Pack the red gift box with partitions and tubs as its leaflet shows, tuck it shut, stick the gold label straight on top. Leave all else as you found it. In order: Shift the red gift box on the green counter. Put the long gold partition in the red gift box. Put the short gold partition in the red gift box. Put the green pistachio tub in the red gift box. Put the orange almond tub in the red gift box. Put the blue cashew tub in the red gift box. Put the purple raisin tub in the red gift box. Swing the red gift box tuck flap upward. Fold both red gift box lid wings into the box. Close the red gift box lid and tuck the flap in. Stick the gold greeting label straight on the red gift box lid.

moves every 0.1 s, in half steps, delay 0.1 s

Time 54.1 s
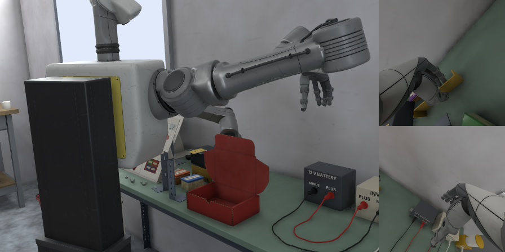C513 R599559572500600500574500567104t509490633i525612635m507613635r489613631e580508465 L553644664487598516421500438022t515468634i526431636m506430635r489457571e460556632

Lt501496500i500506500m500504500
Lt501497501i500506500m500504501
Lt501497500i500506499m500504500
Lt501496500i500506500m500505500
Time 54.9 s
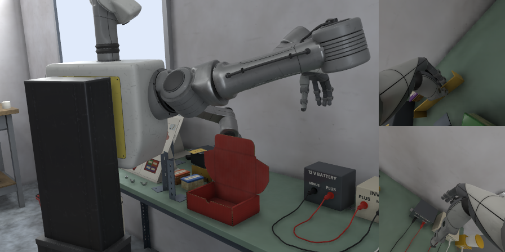C513 R599559572500600500574500567104t509490633i525612635m507613635r489613631e580508465 L553644664487598516421500438001t517460635i526443636m507441635r489457571e460556632

L496498498t501491497i498506498m500503498r500500499
Lt502484493i497509496m500506496r500500497
Lt502480492i497510496m499509496
Lt502481493i498510496r500500497
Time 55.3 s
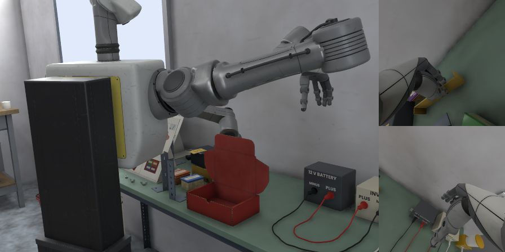C513 R599559572500600500574500567104t509490633i525612635m507613635r489613631e580508465 L553644664487598516421500438000t517458634i525444636m507442635r489456569e460556632

Lt502481493r500500497
Lt501481493r500500497
Lt501481493r500499497
Lt501481493r500499497
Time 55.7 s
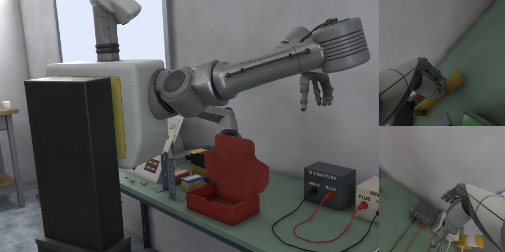C513 R599559572500600500574500567104t509490633i525612635m507613635r489613631e580508465 L553644664487598516421500438000t517457634i526444636m506443635r489456565e460556633

L496496498t501481493r500499497
L496486498t501481493r500499497
L496474498t501481493i497511496
L496456498t501481493r500499499
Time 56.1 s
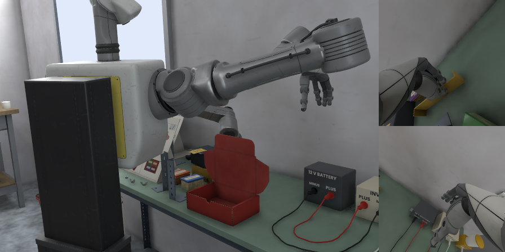C513 R599559572500600500574500567104t509490633i525612635m507613635r489613631e580508465 L553642664487598516421500438000t517457634i526444636m506443635r489455561e460556633

L498438498t501481493r500499499
L498420498t501481492
L496406500t501481492
L496396498t501481492
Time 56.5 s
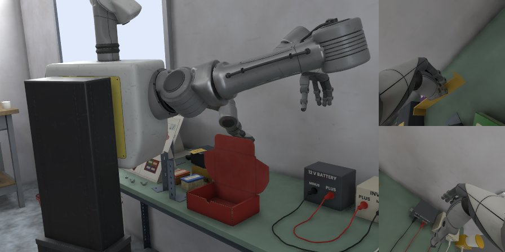C513 R599559572500600500574500567104t509490633i525612635m507613635r489613631e580508465 L553628664487598516421500438000t517457634i527444636m506443635r489454560e458547637

L496392498t501481492
L496390498t501481492
L496390498t501481492e493448509
L498392500t501481492m500507496e492450503
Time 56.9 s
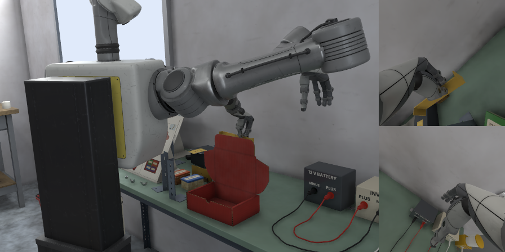C513 R599559572500600500574500567104t509490633i525612635m507613635r489613631e580508465 L553605664487598517421500438000t517458634i527445636m506443635r489454560e455533642

L498392498t501481492e494452501
L496392498t501481493e496452498
L496398498t500481493e497452494
L496412498500500500500t500481493e501458492
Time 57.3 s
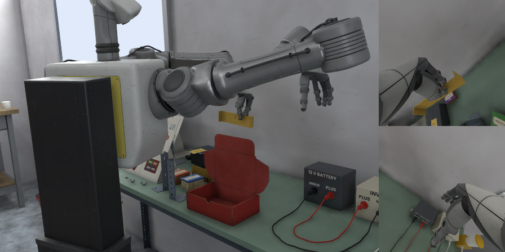C513 R599560572500600500574500567104t509490633i525612635m507613635r489613631e580508465 L552582664487598516421500438000t517458634i527445636m507443635r489454560e452521643

L498426498t501481493
L496448500t501481493
L496462500t500481493
L496480500t500481493
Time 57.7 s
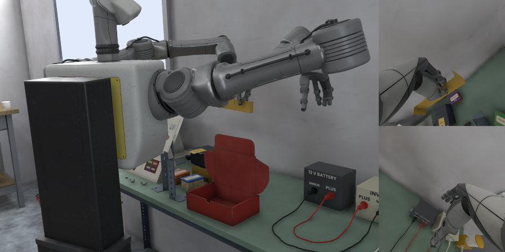C513 R599559572500600500574500567104t509490633i525612635m507613635r489613631e580509465 L552568664487598516421500438000t517458634i527445636m507443635r489454560e451513642

Lt500481493m499507497
Lt500481492i496510495
Lt500481492
L495498494t500481492
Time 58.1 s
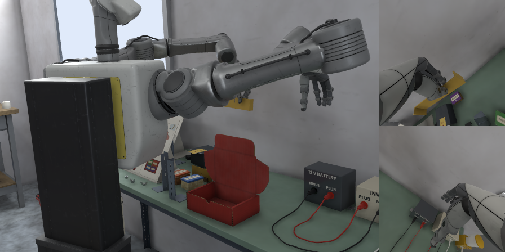C513 R599559572500600500574500567104t509490633i525612635m507613635r489613631e580509465 L553567664487598516421500438000t517457634i526444636m507442635r489454560e451511642

L492498479t500482493i497511495
L486496459t500482493
L482496439500498500500t500482493
L479498424t500482493
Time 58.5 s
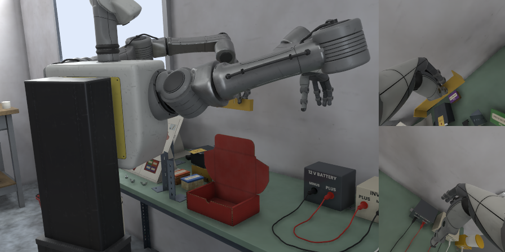C513 R599559572500600500574500567104t509490633i525612635m507613635r489613631e580509465 L551567658487598516422500438000t517457634i525444635m507443635r489454560e450510642

L476498412500498500500t500482493
L473498402500496500500t500482493
L473498400498496502500t499482493
L475498398498496502500t499482493
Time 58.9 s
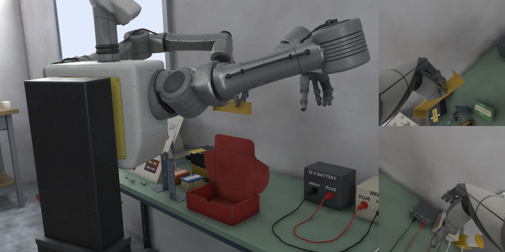C513 R599559572500600500574500567104t509490633i525612635m507613635r489613631e580509465 L546567638488598517423501436000t517457634i525444635m507443635r489454560e449505641

L475498398t499482493
L475498398t499482493
L472498396498496502500t499482493e530490473
L472498396t499482493e535492469
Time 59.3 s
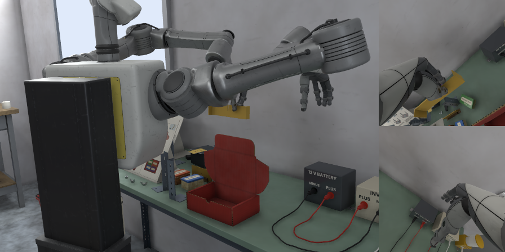C513 R599559572500600500574500567104t509490633i525612635m507613635r489613631e580509465 L541567617487598516424501435000t517457634i525444635m507443635r489454560e453500637

L473498398500496502500t499482493e537490462
L475498398t499482493
L474502396498498500500t498482493
L475508400498496500500t498482493
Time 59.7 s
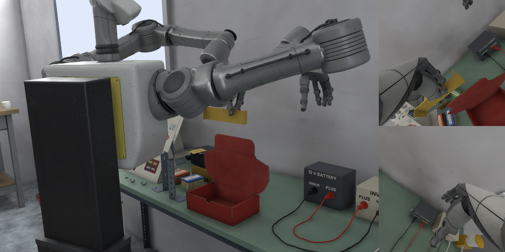C513 R599559572500600500574500567104t509490633i525612635m507613635r489613631e580509465 L536567595487598516426501433000t517457634i525444635m507443635r489454560e460497629

L476528410500496500500t498482493
L477552426502496500500t498482493
L483578451502494500500t498482493
L490594475502494498500t498482493
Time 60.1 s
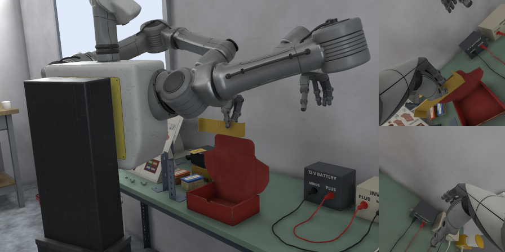C513 R599559572500600500574500567104t509490633i525612635m507613635r489613631e580509465 L531575577487598516428502431000t517457634i525444635m507443635r489454560e469498619

L493600491502496498500t498482493e530582495
L494598497502496498500t498482493i498511496e523604506
L494600499502496496500t497482493e518606502
L496600496504496496500t497483493e514598497
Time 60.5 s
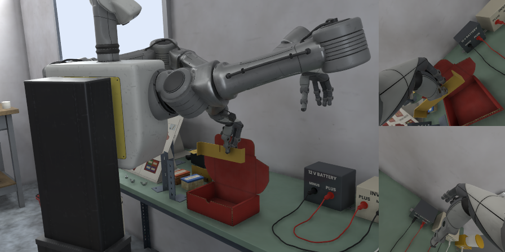C513 R599560572500600500574500567104t509490633i525612635m507613635r489613631e580508465 L530598575487598517431503428000t517457634i526444636m507443635r489454560e476514617

L496594496t497482493e508598497
L496584496502498498500t497482493e502594496
L496570498502496496500t497482493e501572492
L494554499t497482493e499558492
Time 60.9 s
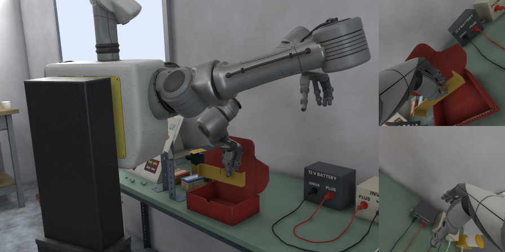C513 R599559572500600500574500567104t509490633i525612635m507613635r489613631e580508465 L530617575488598518433506426000t517458634i526444636m507443635r489454560e477535616

L496534498502500498500t497482493e496544498
L496520500t497482493e496534498
Lt497482493e496520500
Lt497482493
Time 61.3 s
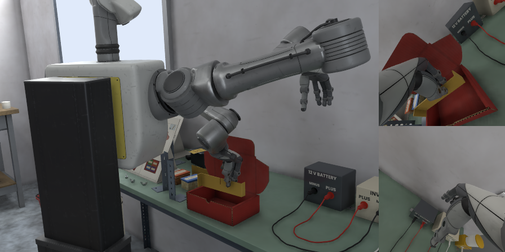C513 R599559572500600500574500567104t509490633i525612635m507613635r489613631e580508465 L530625575489598519433507426000t517458634i526444636m507443635r489454560e477545616

L498498498t497482493
Lt497482493
Lt497482493
Lt497482493
L498506500502500498500t496482493
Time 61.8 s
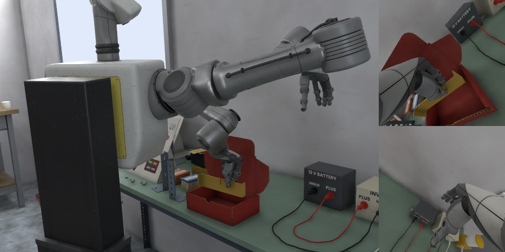C513 R599559572500600500574500567104t509490633i525612635m507613635r489613631e580508465 L530625574489598519433507426000t517458634i526444636m507443635r489454560e476546616

L498524502504504498500t496482493e499522494
L500542502504506498500t496482493e490548499
L500556502502506498500t496482493e482576498
L498558500502504498500t496482493e478578498
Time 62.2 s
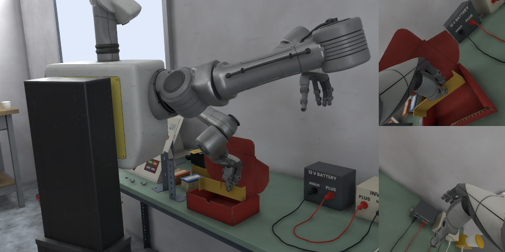C513 R599559572500600500574500567104t509490633i525612635m507613635r489613631e580508465 L530630575491597521432509428000t517458634i526444636m507443635r489454560e476551616

L496550500t496482493e479570494
L498534498t496482493e481556494
L498520498t496482493e486540495
L498510498t496483493e492522497
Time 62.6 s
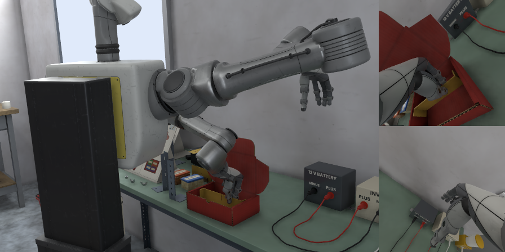C513 R599559572500600500574500567104t509490633i525612635m507613635r489613631e580508465 L530641575492597522431510429000t517458634i526444636m507443635r489454560e471566615

Lt496483493
Lt496482493
Lt496482493
Lt496482493
Lt498491497i499505498m500503498
Lt500501500i500501500m500501500
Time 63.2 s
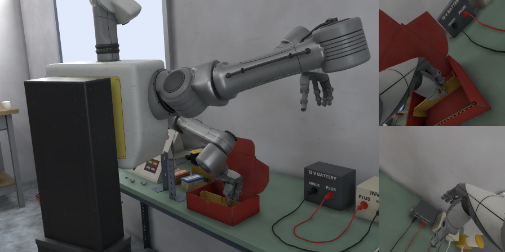C513 R599559572500600500574500567104t509490633i525612635m507613635r489613631e580508465 L530642575492597522430510429000t517458634i526444636m507443635r489454560e470568615

Li500499500m500499500
hold
Lt500500499i500499500m500499500
Li500498500m500499500
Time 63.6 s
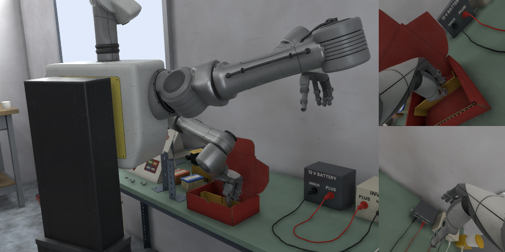C513 R599559572500600500574500567104t509490633i525612635m507613635r489613631e580508465 L530642575492597522430510429001t517460634i526443636m507441635r489454560e470568615

Lt499504500i500494500m500495500r500500501
Lt499509500i500488500m500491500r500502505
Lt499507501i500490500r500501506
Lm500495500r500501506
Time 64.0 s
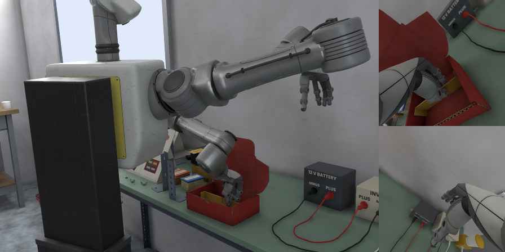C513 R599559572500600500574500567104t509490633i525612635m507613635r489613631e580508465 L530642575492597522430510429011t516464634i526437636m507436635r489454562e470568615

Lr500501506
hold
Lt500499500r500501503
hold
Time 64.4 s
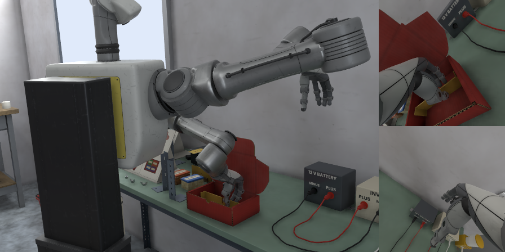C513 R599559572500600500574500567104t509490633i525612635m507613635r489613631e580508465 L530642575492597522430510429021t515468635i526431636m507431635r489456570e470568615

hold
L496486500
L496470500
L498454500
L498440498
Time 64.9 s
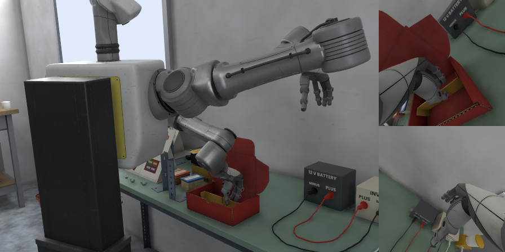C513 R599559572500600500574500567104t509490633i525612635m507613635r489613631e580508465 L530639575492597522430510429020t516467635i526431636m507431635r489457571e470567616

L498422500
L498406500498500502500e517426512
L498398498498502504500e523390512
L498396498498502504500e524368504
